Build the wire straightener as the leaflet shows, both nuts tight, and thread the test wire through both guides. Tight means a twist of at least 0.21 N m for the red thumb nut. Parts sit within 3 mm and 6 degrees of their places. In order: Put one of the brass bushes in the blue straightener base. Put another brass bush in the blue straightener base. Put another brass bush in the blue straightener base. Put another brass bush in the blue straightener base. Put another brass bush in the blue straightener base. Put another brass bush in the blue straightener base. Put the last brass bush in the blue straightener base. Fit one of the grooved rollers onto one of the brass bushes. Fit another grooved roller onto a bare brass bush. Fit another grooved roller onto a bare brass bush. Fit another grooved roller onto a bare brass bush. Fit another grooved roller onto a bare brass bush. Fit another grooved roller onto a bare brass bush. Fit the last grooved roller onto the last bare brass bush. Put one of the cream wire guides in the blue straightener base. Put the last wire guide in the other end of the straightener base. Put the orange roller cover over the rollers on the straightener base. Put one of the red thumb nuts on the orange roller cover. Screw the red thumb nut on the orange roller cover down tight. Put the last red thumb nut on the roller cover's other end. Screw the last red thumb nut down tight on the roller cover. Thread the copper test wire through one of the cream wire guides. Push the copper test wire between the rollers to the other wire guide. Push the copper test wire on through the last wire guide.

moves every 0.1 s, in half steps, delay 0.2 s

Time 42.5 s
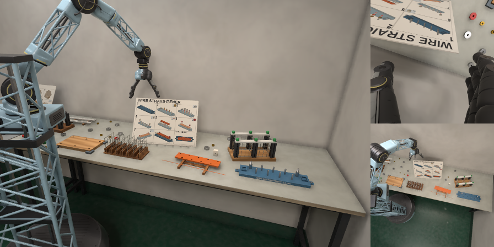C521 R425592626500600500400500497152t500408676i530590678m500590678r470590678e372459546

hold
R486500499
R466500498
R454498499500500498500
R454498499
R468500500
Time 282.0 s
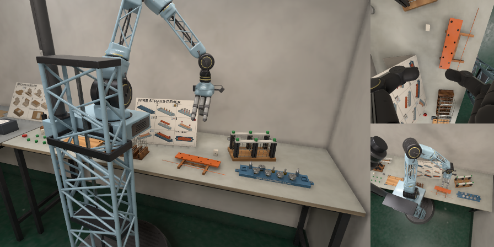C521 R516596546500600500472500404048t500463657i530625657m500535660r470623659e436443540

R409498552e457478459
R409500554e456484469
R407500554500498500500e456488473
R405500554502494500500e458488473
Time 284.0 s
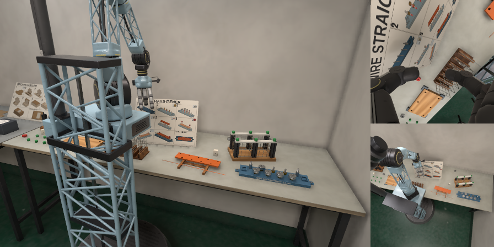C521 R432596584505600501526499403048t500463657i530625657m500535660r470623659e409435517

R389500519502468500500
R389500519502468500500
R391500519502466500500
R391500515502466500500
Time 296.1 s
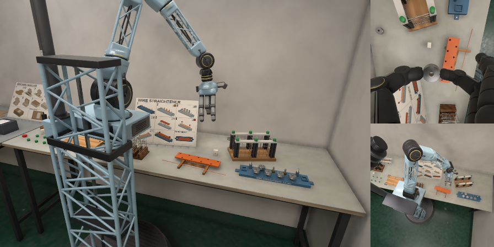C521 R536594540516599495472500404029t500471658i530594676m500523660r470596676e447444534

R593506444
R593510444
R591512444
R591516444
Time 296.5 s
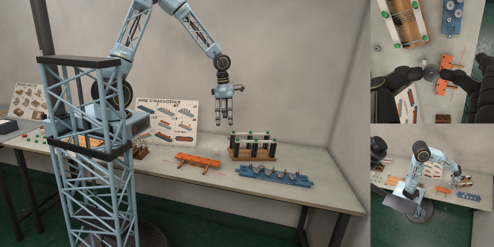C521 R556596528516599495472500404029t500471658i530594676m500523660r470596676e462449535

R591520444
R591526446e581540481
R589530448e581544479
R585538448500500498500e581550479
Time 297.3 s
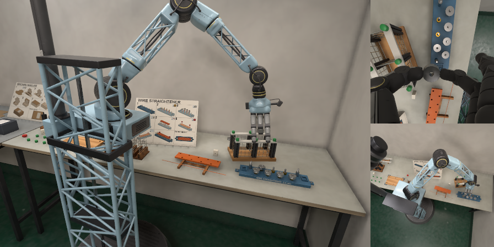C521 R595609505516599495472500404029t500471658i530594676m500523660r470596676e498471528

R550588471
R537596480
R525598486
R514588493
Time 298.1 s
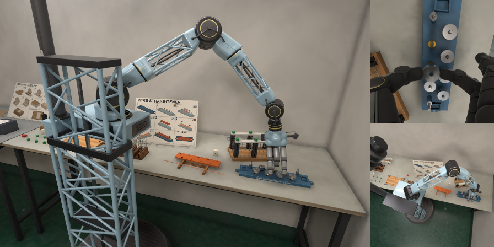C521 R611643495516599495472500404029t500471658i530594676m500523660r470596676e520495523

hold
hold
hold
hold
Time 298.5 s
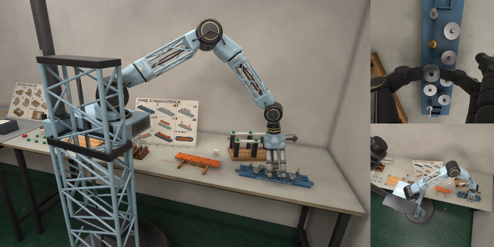C521 R610646496517598495472500404029t500471658i530594676m500523660r470596676e521496523

R498498500
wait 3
R498506502
R496512502
R496520500
R498526500
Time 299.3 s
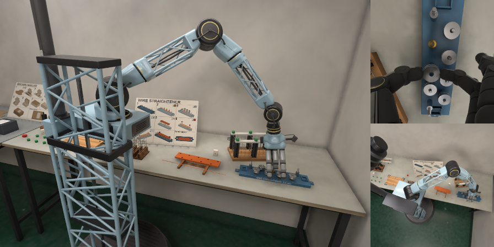C521 R610647496517598495472500404029t500471658i530594676m500523660r470596676e521496523

R500530500
R500530500
R500518500
hold
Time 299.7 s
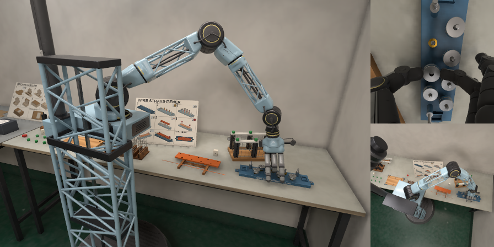C521 R610652496517598495472500404029t500471658i530594676m500524660r470596676e523499522

R498500500
hold
hold
Rt500504499m500494498r500499500
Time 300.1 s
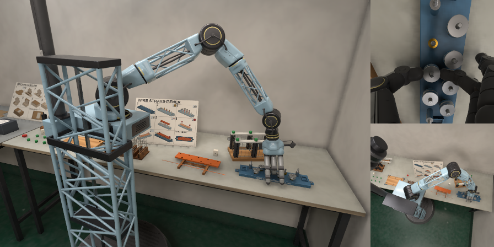C521 R610654496517598495472500404029t500472657i530594676m500523660r470596676e523501522

R500498500t500501499m500498499
Rt500499500m500501500r500501500
Rr500501500
R498496500t500499500
R498490500t500499500m500501500
R500472500t500497500m500503500
R500450502t500493500i500510495m500508500r500509495
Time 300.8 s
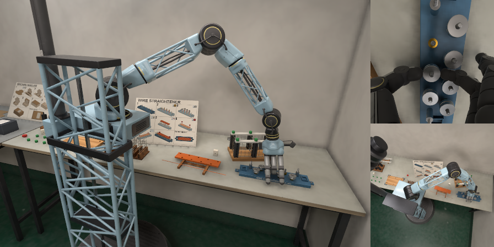C521 R610653496517598495472500404032t500470658i530594676m500525660r470596676e523500522

R497422510t500493502i500519489m500509500r500517490
R491406523t500496500i500520488m500506500r500519488
R487402541t500498500i500518488r500518488
R481410553500498502500i500512491
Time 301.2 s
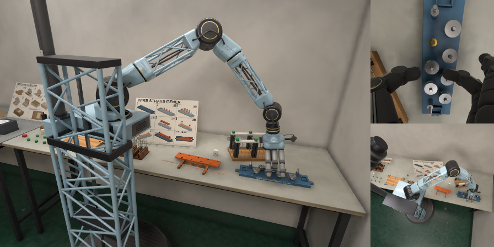C521 R609640497517598495472500404046t500464658i530608669m500533660r470608669e516490525

R476422570498492500500i500507494r500507494
R471436582498486500500i500504497r500503497
R468450592500480500500r500503497
R468462596500476498500i500501499r500503497
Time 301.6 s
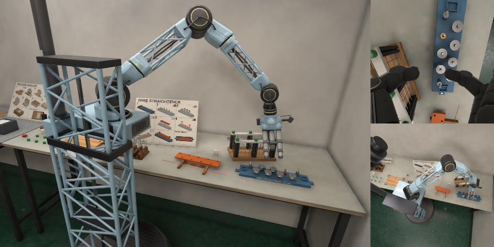C521 R605622510518598496476500403048t500463658i530622659m500534660r470621660e504479533

R466474598500474498500
R464480602500474498500r500503497e461474521
R462488603500472498500r500503497
R464492602500472498500
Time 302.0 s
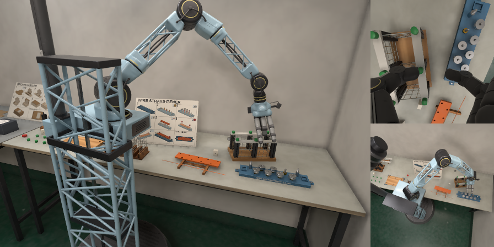C521 R597615531520598499493500400048t500463658i530624657m500534660r470620662e494472539

R463498605500472498500r500503497
R465498604500472498500r500503497
R464498602502472498500r500503497
R464500600502472498500r500503497
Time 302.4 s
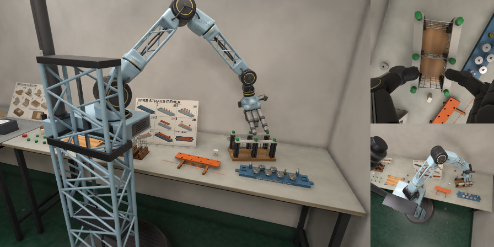C521 R589613554522598503515499401048t500463658i530624657m500534660r470618663e487469544

R464502600502472498500r500504496
R464504602502472498500
R464514600502474498500r500506495
R466528596502476498500
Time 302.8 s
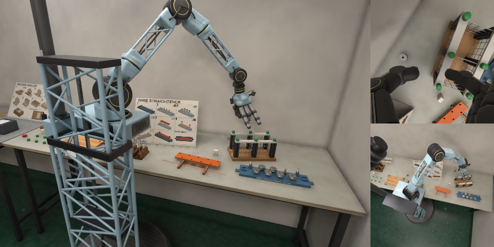C521 R582613576522597508536500407048t500463658i530624657m500534660r470615665e483469550

R471552584502480498500
R478574566502486498500r500505496
R486592539502492500500r500505496
R495602514r500505496
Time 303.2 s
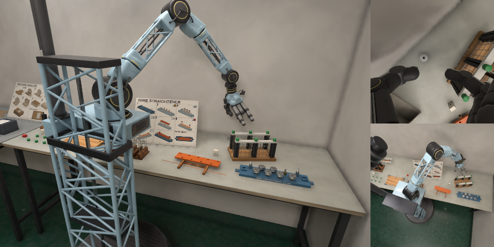C521 R575622596522597512551499414048t500463658i530624657m500534660r470618663e484475557

R500606502r500504496
R500600498r500503497
R500580498
R500554496
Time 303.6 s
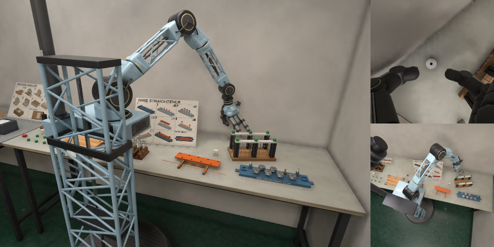C521 R574644600521597513553500415048t500463658i530624657m500534660r470623659e493488562

R500526498
R500508498
hold
hold
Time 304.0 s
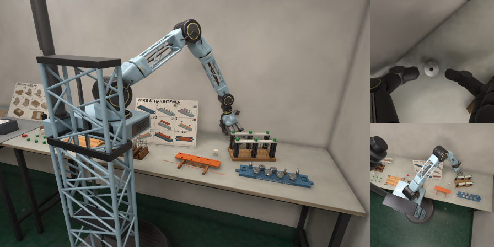C521 R574654600522597513553500415048t500463658i530624657m500534660r470624657e497493563

R502516500t500501500m500499500
R502530500t500504500m500495500
R502534500
R502526500m500495500
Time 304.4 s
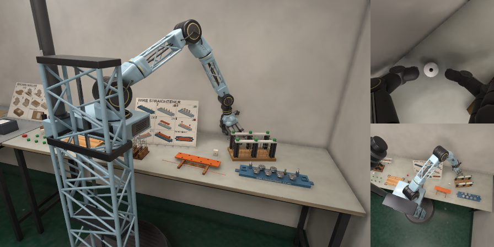C521 R574655599522597514553500415048t500463658i530624657m500534660r470625657e498494563

R500512500t500504500m500495500
Rt500506500m500495500
Rm500495500
R500502498502500500500t500501500m500495500
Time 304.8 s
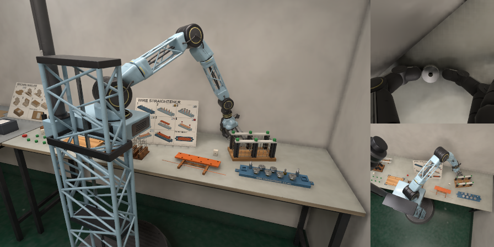C521 R574660600522597513553500415038t500467658i530624657m500528660r470626656e499498564

Rt500498500m500499500
Rt500500499i500499501m500497498r500497502
Rt500503498i500494505m500495497r500493506
Rt500505498i500493506m500493497r500493506
